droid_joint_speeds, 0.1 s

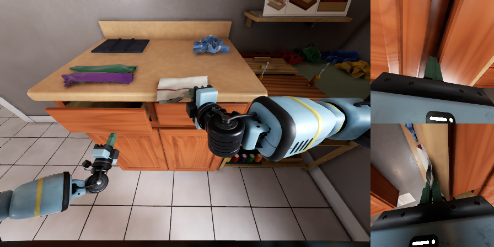R joints 125 29 -98 125 3 -80 7, 586 -23 912, 95 27 -18, -18 -1 -98, 4. L joints 82 59 -97 102 -66 -69 44, 581 335 689, 99 -1 14, -14 1 99, 0. Torso joints 259. Base. Head 0 49. Camera 238 1 1156, 66 0 -75, 0 -100 0

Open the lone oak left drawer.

[0.00, 0.00, 0.00, 0.00, 0.00, 0.00, 0.00, 0.94, -0.12, 0.11, -0.01, 0.19, -0.08, -0.12, -0.05, 1.00, 0.000, 0.000, 0.000, 0.00, 0.00, 0.00]
